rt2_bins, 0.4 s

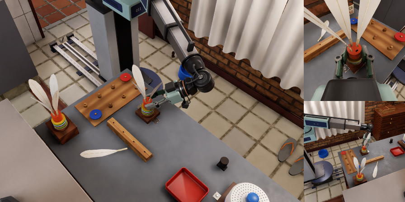R 606 -428 83, -57 -68 -45, -77 64 0, 35. Base. Camera 1089 -887 915, -45 44 -78, 70 72 1

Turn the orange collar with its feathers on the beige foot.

0 128 128 128 128 128 128 115 128 128 128
